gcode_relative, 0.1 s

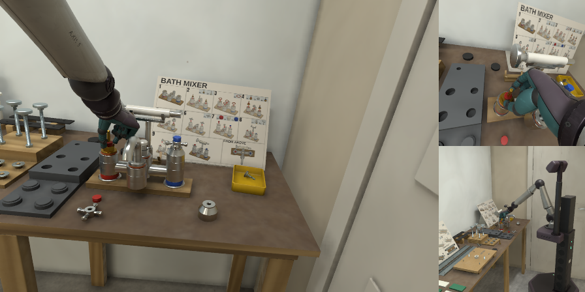R 589 157 126, 9 35 -93, 99 -16 4, 13, tips 16 26 125, 16 64 125, 7 45 63, -10 43 56, -22 42 51. Base. Camera 35 -284 407, 90 23 -36, 29 -95 12

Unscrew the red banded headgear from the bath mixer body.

G91 G1 X0.0 Y0.0 Z0.0 A0.0 B0.1 C-3.2 S17.5
M100 (ring) 0.0 -0.2 1.3
